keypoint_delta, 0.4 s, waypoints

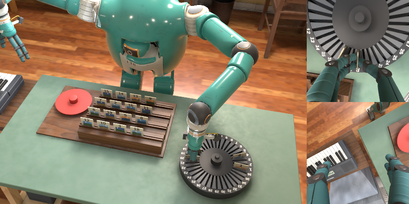R -587 846 1142, 0 100 0, 80 0 -60, 126, tips 0 -75 146, 12 74 147, -12 74 147. L 145 983 704, 1 100 4, -13 4 -99, 0, tips 0 8 145, 12 -8 147, -12 -8 147. Base. Camera 1039, 0 71 70, 100 0 0

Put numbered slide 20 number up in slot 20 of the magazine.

R500500500i500500500m500500500 L500500500498501483502500516t500510500i500491500m500490500 B500500500
